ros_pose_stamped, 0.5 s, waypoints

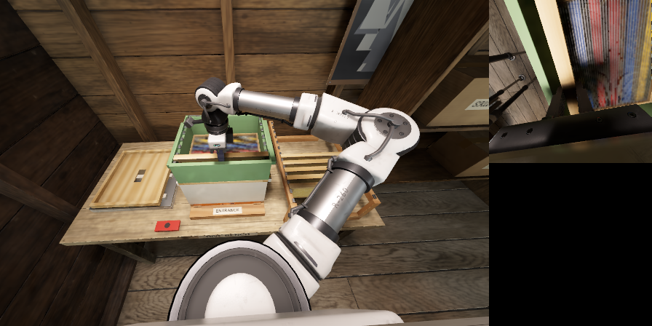R 644 55 315, 1 0 -100, 100 0 1, 21. Base. Camera 248 -4 732, 65 -4 -76, -5 -100 0
pose: {position: {x: 0.6440, y: 0.0546, z: 0.3147}, orientation: {x: 0.707, y: 0.708, z: 0.002, w: 0.002}}
gripper: {position: 0.0212}
base: {forward: 0.0000, left: 0.0000, turn_left: 0.000}

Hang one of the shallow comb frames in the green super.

pose: {position: {x: 0.6440, y: 0.0547, z: 0.3103}, orientation: {x: 0.707, y: 0.708, z: 0.003, w: 0.003}}
gripper: {position: 0.0322}
base: {forward: 0.0000, left: 0.0001, turn_left: 0.000}
